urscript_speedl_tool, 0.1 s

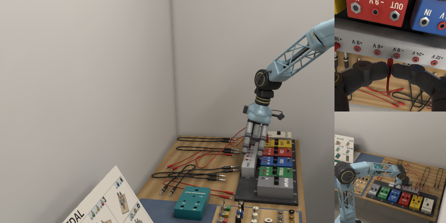R 319 622 1678, -23 97 9, -14 6 -99, 2, tips 0 -14 159, 30 95 176, 0 11 161, -30 95 176. Base. Camera 722, -1 27 96, 100 5 0

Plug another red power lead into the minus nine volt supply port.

speedl(in_tool([0.001, 0.025, 0.009, 0.00, 0.00, 0.00]), a=5)
rq_move(255)
set_thumb([0.000, 0.000, 0.000])
set_index([0.000, 0.000, 0.000])
set_middle([0.000, 0.000, 0.000])
set_ring([0.000, 0.000, 0.000])
set_base([0.000, 0.000, 0.00])
